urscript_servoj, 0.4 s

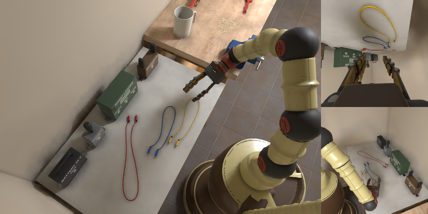R joints 41 17 29 102 55 79 32, 483 -97 129, 24 85 -46, -95 30 5, 57. Torso joints 139. Base. Camera 235 444 1087, 29 -36 -89, -76 -65 1
servoj([0.7154, 0.2959, 0.5105, 1.7845, 0.9625, 1.3755, 0.5589])
rq_move(145)
set_torso([0.139])
set_base([0.000, 0.000, 0.0000])

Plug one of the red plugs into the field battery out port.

servoj([0.4646, 0.3336, 0.4402, 1.6869, 0.8215, 1.3151, 0.7737])
rq_move(201)
set_base([0.000, 0.000, 0.0001])
